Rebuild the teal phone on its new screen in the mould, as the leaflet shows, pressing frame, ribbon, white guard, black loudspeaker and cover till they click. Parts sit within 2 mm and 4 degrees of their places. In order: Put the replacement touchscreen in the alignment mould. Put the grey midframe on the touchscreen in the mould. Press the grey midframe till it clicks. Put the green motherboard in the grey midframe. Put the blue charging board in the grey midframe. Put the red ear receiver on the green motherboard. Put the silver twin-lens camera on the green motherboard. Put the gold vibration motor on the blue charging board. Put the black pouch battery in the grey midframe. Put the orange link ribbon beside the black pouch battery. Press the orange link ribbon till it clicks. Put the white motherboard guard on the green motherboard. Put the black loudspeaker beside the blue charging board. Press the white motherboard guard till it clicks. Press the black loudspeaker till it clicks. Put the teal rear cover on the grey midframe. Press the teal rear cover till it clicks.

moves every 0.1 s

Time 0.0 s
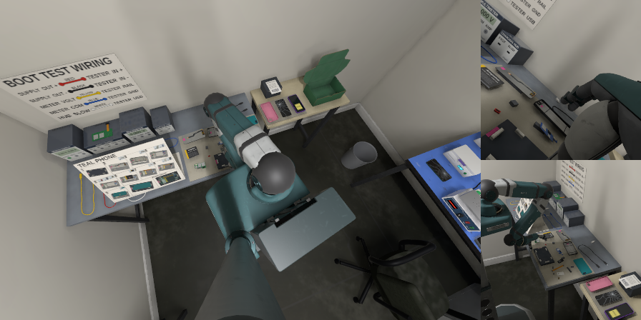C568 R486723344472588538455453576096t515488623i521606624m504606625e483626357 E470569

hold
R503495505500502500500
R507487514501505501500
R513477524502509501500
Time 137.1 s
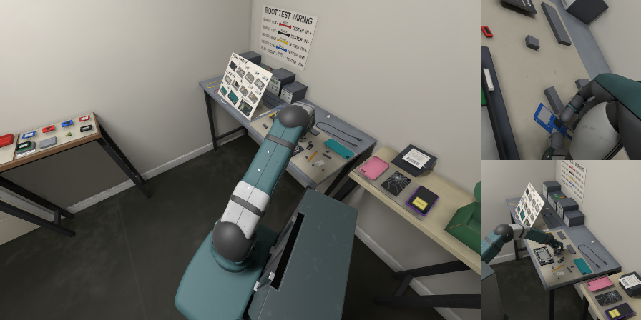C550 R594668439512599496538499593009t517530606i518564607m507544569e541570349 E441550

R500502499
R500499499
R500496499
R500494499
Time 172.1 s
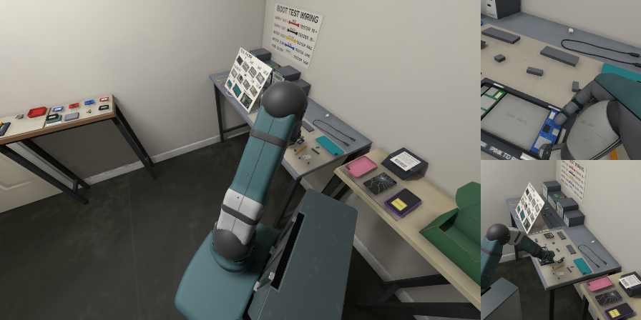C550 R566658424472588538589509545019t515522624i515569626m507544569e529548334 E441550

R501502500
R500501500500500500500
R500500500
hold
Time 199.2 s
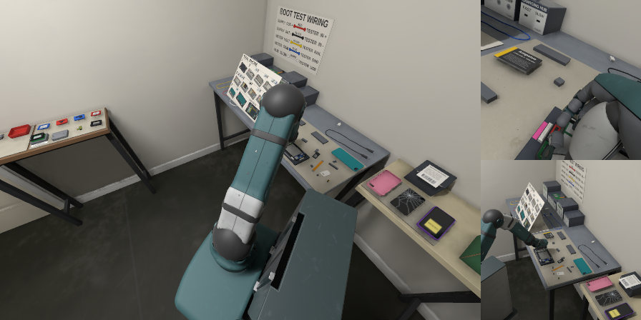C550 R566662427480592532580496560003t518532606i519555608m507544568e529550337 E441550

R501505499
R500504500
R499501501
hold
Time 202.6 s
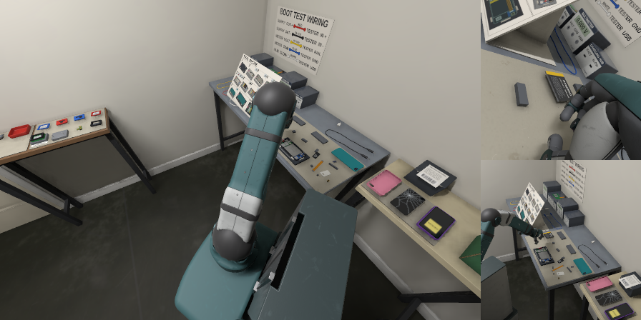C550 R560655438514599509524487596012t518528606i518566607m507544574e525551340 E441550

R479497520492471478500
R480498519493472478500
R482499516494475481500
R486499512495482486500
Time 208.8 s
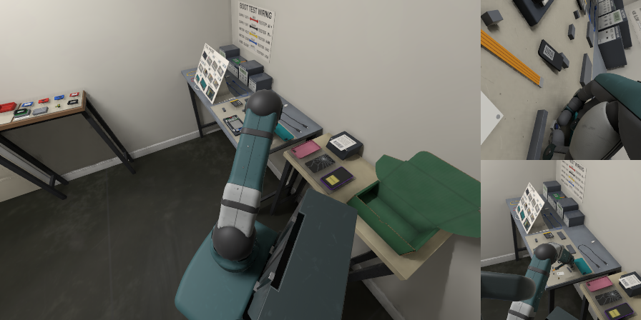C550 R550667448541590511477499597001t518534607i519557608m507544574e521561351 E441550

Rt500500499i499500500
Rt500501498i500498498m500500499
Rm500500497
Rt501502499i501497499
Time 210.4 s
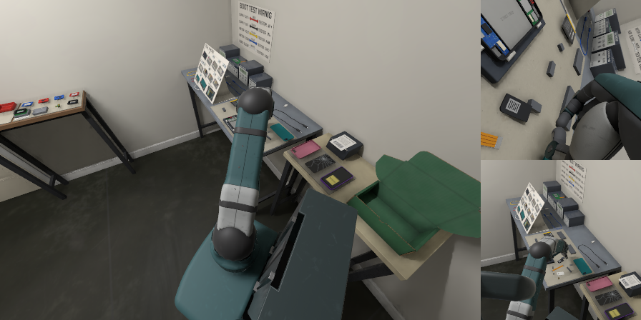C550 R535655461539591514468498595000t518537605i519552607m506544568e514561352 E441550

R447500536501492501500t500503501m500500506
R445501535501493502500t500504500
R447501531501493502500t500502500
R466500518t500501499i500497498m500500499
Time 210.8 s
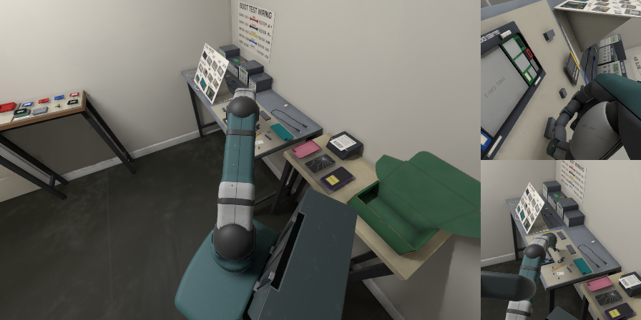C550 R513655476535592519458497591000t518540607i519552608m506544574e506571360 E441550

Rt500501499m500500497
hold
R499500500500500500500m500500497
Rm500500497
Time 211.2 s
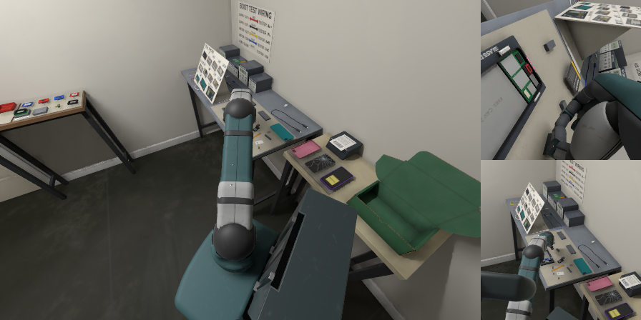C550 R510655477535592520457497590000t517540606i519551608m507544571e505573361 E441550

hold
R500500499
R503499491501499498500t500500499i500501499
R506499479503498496500t500494501i499507500m500500502
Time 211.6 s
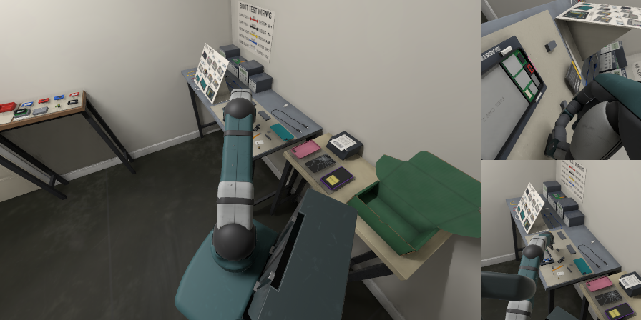C550 R510655476536591520456497590000t517539606i519551608m507544569e505571359 E441550

R509497463505496494500t500490500i498513500m500501503
R512497451506495492500t500490501i498512501m500501503
R513497445506495491500m500500502
R512498445506495491500t500498500i500503500m499500502
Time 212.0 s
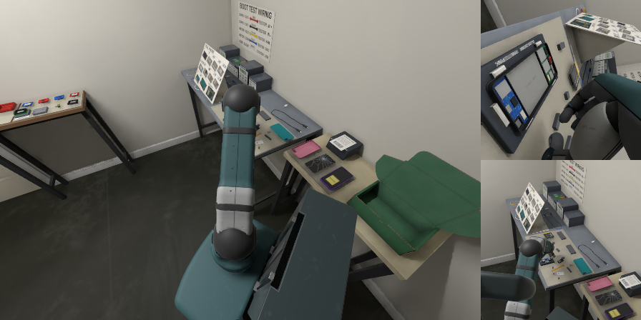C550 R515653457543585531450494586010t517529607i518564608m507544572e506555348 E441550

R509499456504496492500
R507499469503497494500m500500501
R505500483501498496500m500499501
hold
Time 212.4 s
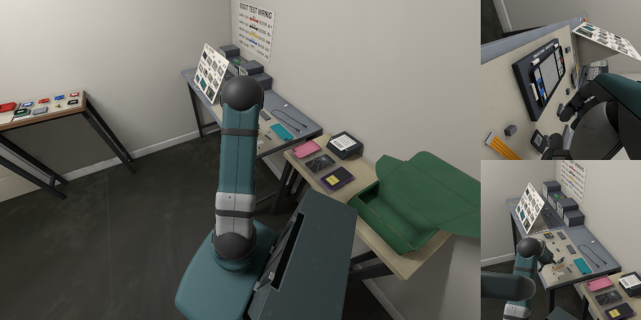C550 R518653443549578538445493583010t517529607i518565608m506544574e507547340 E441550

hold
hold
hold
B505500493
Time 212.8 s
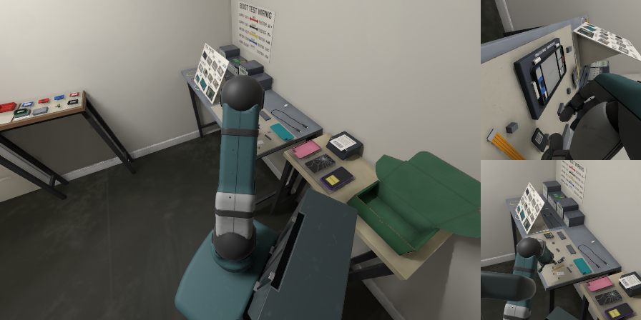C550 R518653443549578538445494583010t517529606i518565608m506543574e507547340 E441550

B514500478
B525499460
R500501501 B534498445
B539498437
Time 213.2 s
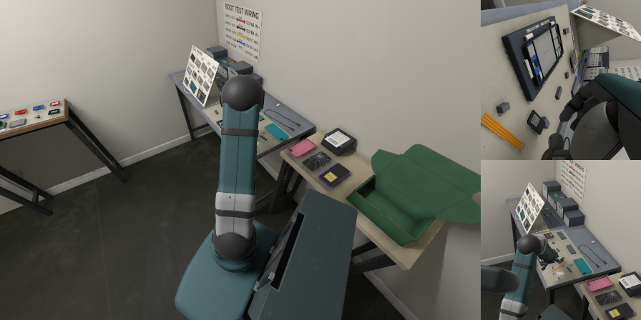C550 R518653443549578538445494583010t517529606i518565608m506543574e507547340 E441550

B541498436
B538498440
B532498449
B523499463
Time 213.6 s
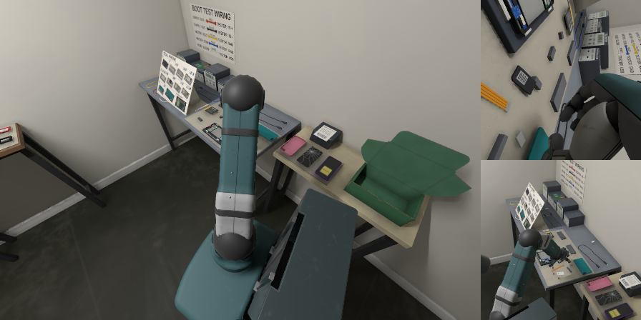C550 R519653443549578538445494583010t517529606i518565608m506543574e507547340 E441550

B512499482
R500499499
R500499499
hold
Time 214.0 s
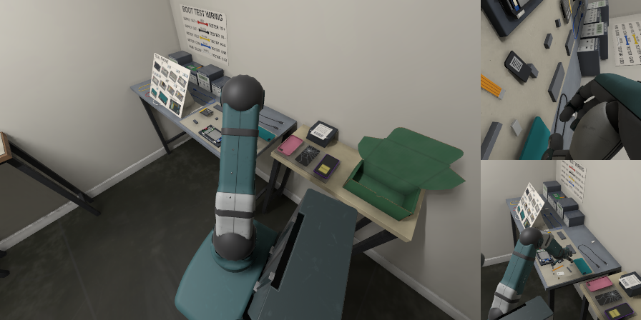C550 R518653443549579538445494583010t517529606i518565608m506543574e507547340 E441550

hold
hold
hold
R501511499 B500500500
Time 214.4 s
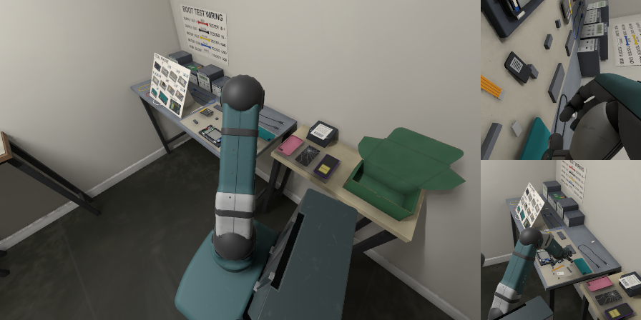C550 R518653443549579538445494583010t517529606i518565608m506543574e507547340 E441550

R501522499
R501523500
R500517500
R500509499
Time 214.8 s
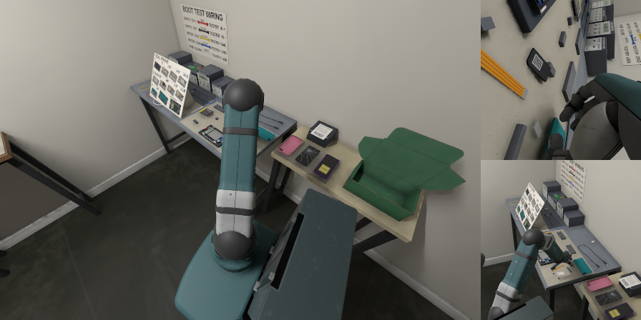C550 R519661443549579538445494583010t517529606i518565608m506543574e507551345 E441550

hold
hold
R500500500
R500501500
R500506500
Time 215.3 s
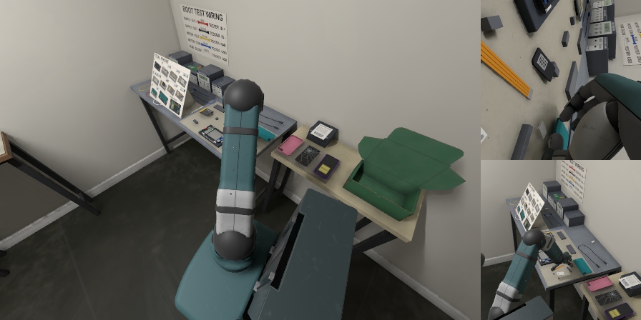C550 R519662443549578538445494583010t517529606i518565608m506543574e507552345 E441550

R499512500501499499500
R499512501
R499509500500500500500
hold
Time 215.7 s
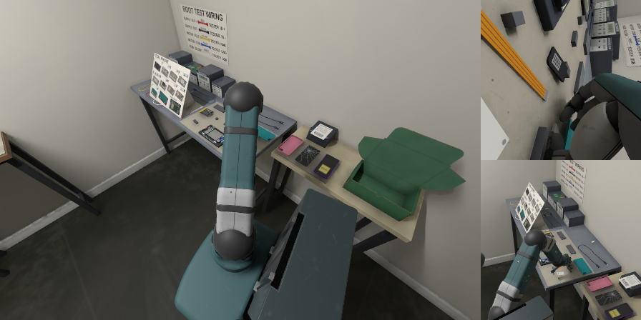C550 R518667443549578538445494583010t517529606i518565608m506543574e507555348 E441550

R500501500
hold
hold
R500501500
hold
Rt501499500
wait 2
Rt500504500i500495500
hold
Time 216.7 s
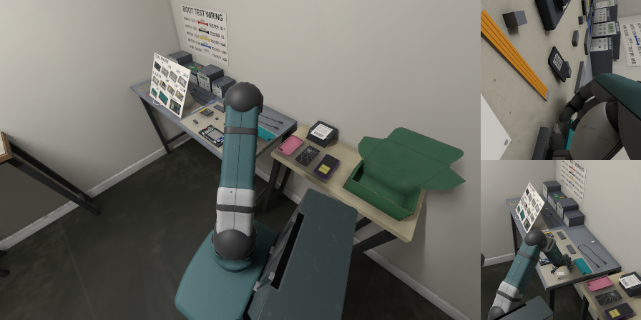C550 R518667443549578538445494583008t517530606i518563608m506543574e507555348 E441550

Ri501495500
Rt501503501i501495500
Ri501495500
Rt501498500i500495500
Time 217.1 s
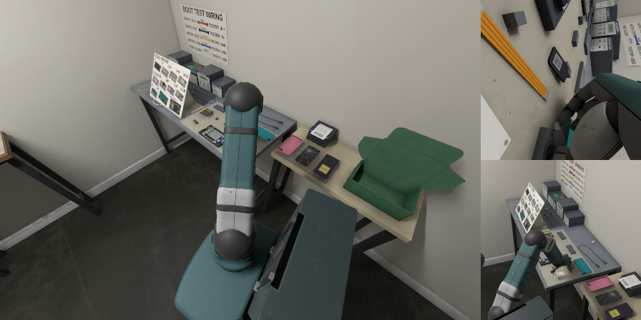C550 R518667443549578538445494583001t517534607i519557608m506543574e507555348 E441550

Rt500496500i500495500
Rt501500499i500499499
Ri500499498m500500498
Rt500504499m500500497
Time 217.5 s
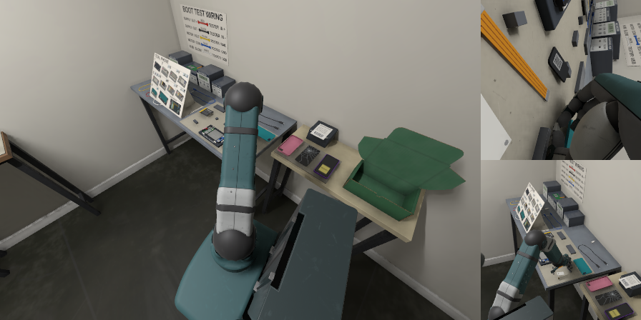C550 R518667443549578538445494583002t517533606i519556607m506543573e507555348 E441550

Rt500502500m500500497
Ri500498500m500500497
Rm500500497
hold
hold
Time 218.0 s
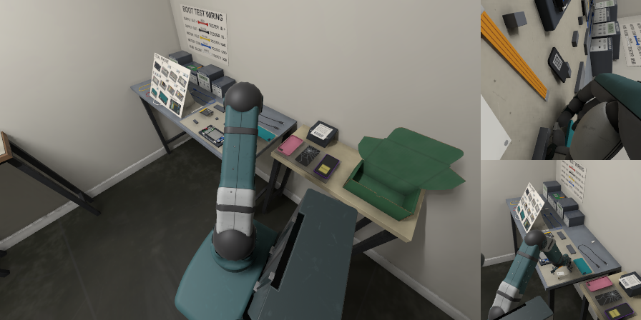C550 R518667443549578538445494583001t517534606i519556608m506543569e507555348 E441550

R501500500
R501499500
R500498500
hold
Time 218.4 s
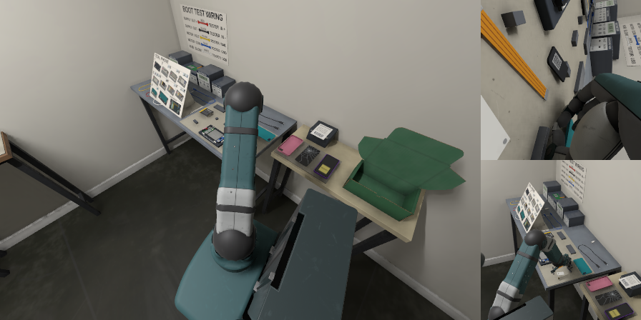C550 R518667443549578538445494583001t517534606i519556608m506543568e507555348 E441550

R500498500t501502499i501497499
hold
R500499500
hold
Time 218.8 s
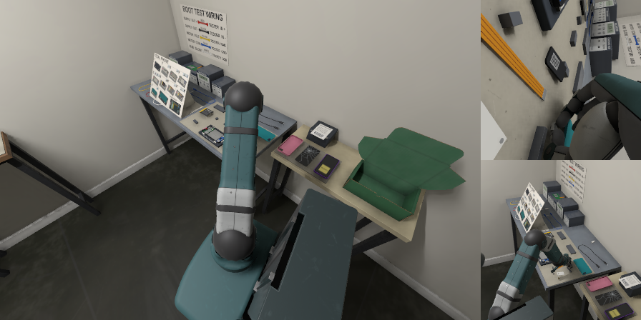C550 R518666443549578538445494583000t518534606i519555608m506543568e507554347 E441550

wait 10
Rt500501499i500499499
Rt501500500i500499500
Rt500498500i500502500
Rt500495500i500505500
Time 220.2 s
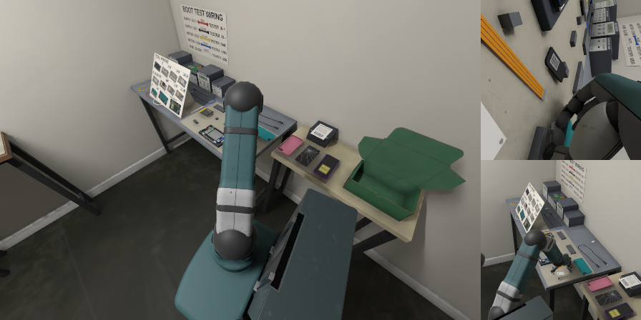C550 R518666443549578538445494583001t518534606i519555608m506543568e507554347 E441550

Rt499496500i499507500m500500501
Rt500499500m500500503
Rt500502500m500500504
Rt500502500m500500504
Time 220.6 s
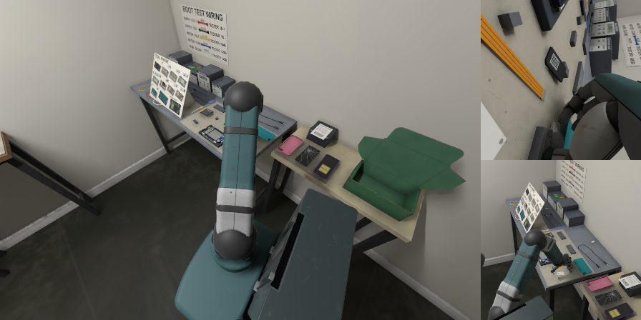C550 R518666443549578538445494583007t518531606i518562608m506543571e507554347 E441550

hold
Rm500500502
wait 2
R500501500
R500502500
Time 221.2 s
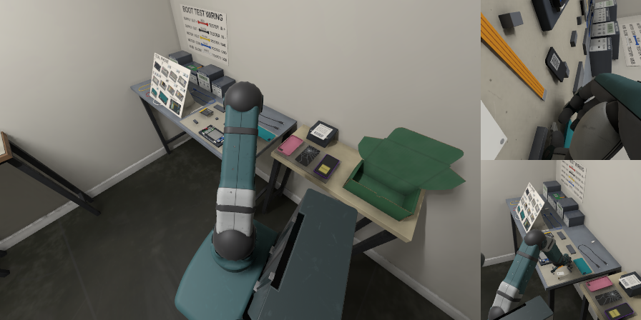C550 R518666443549578538445494583006t518532606i518563608m506543574e507554348 E441550

hold
R500501500
hold
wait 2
Rt500505500i500494500
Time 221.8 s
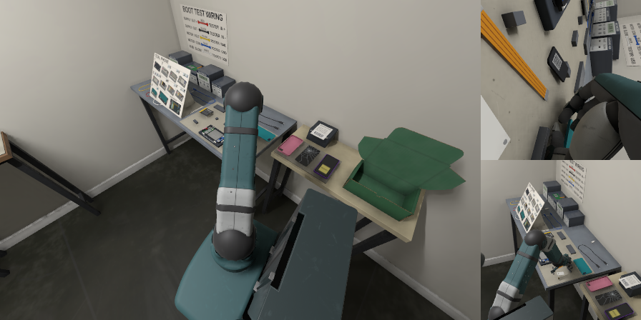C550 R518667443549578538445494583006t518532606i518562608m506543574e507555348 E441550

hold
Ri501494499
Ri501494499
Rt500498499i500498499m500500499
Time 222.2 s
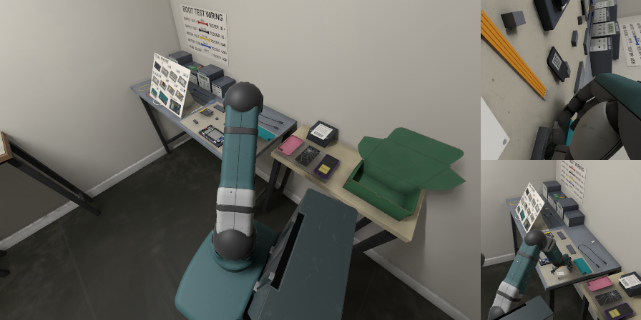C550 R518667443549578539445494583000t518535607i519557609m506543574e507555348 E441550

Ri500499499
Rm500501498
Rt500501500i500499500
Ri500498500
Rm500500499
hold
R498500503
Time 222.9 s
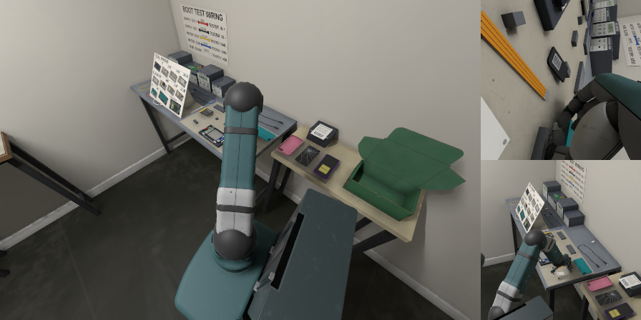C550 R518667443549578538445494583001t518534607i519556608m506544571e507555348 E441550

R494500509500499500500
R491500515500498500500
R489501518500498500500
R487501518500497500500
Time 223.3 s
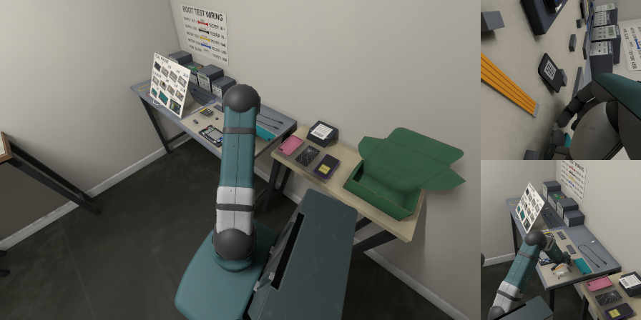C550 R514667450548578540443494582001t517534607i519556608m506544571e506557350 E441550

R485500518
R485500518500497500500
R484500518501497500500
R483500517501497500500
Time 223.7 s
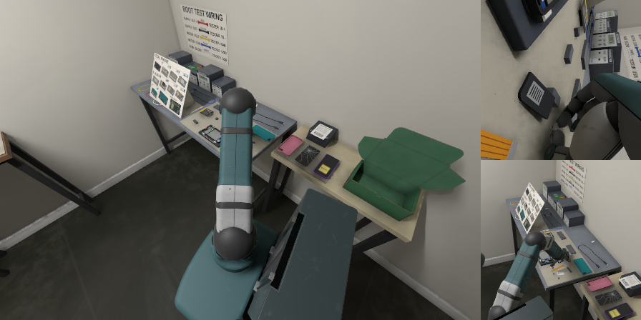C550 R508667457547578542439494579001t517534607i519556608m506544571e503561353 E441550

R483500516500497500500
R483500516500497500500
R481500515500497500500
R480500513500497500500
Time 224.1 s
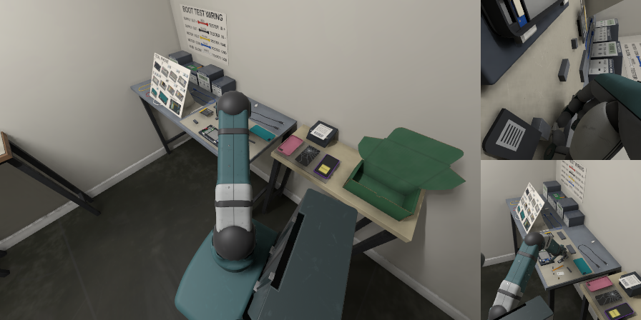C550 R500667464545578543436494576001t517534607i519556608m506544571e501565356 E441550

R481501512501497500500
R482500510501497500500
R485500507500498500500
R490500504
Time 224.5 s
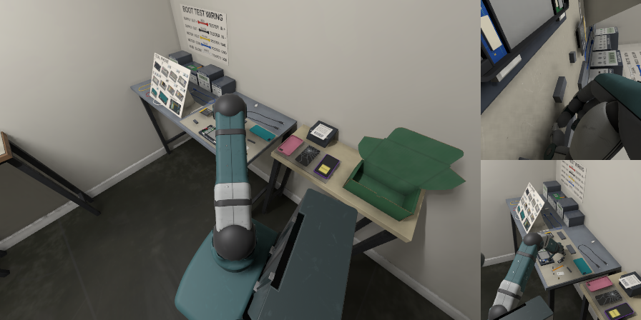C550 R494667467543578545433494574001t517534607i519556608m506544571e498567358 E441550

hold
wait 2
R499500500500500500500
hold
R499501501
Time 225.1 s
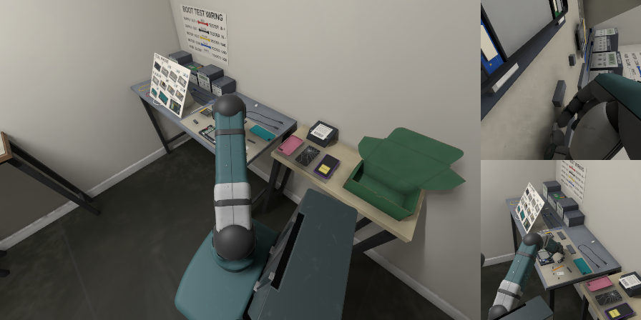C550 R493667468543578545433494574001t517534607i519556608m506544571e497568358 E441550

hold
hold
hold
Ri500499500
Rt501500500i500499500
Rt500499500i500501500
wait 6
R501500500t500499500
hold
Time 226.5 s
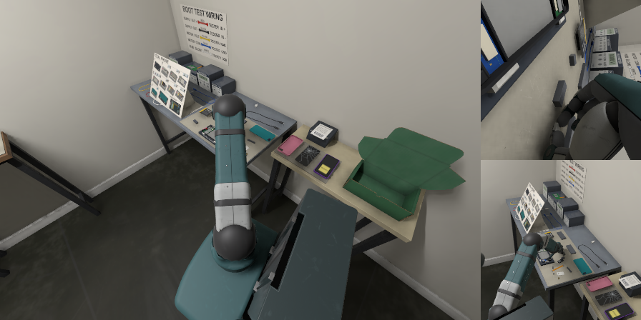C550 R493667468543578545433494574003t517532606i519557608m506544571e497568358 E441550

hold
hold
R500500500499501501500
R500500500498502502500t500501500
R501500501496504504500
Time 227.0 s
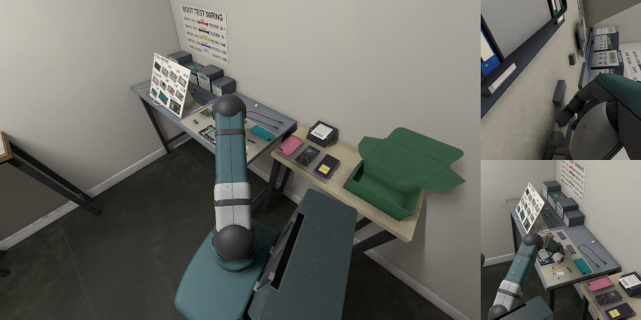C550 R493667468542579544434494575003t517532606i519557608m506544571e497568358 E441550

R501500501495506507500
R501500501493509509500
R501500502492511511500
R502500502491513513500
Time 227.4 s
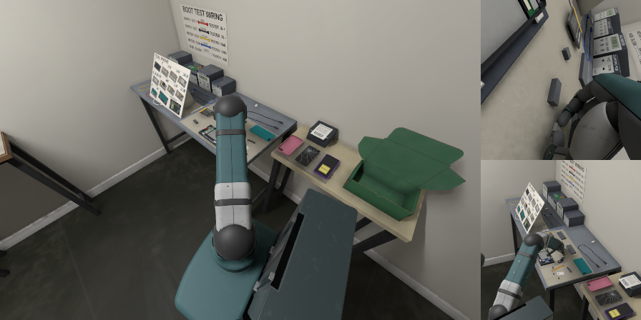C550 R493667468536588530444494583002t517533606i519557608m506544571e498569359 E441550

R502500502491515514500
R502500502492517515500
R503500501493518516500
R503501500495519516500
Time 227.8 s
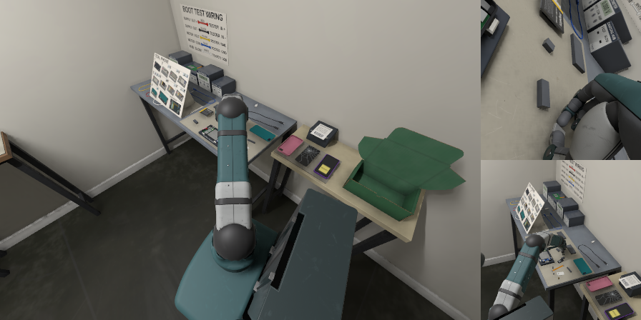C550 R493668468521597512468496595002t517533606i519557608m506544571e499572360 E441550

R502501500496520516500
R502500500497521517500
R503500500499522517500
R503500499500522517500
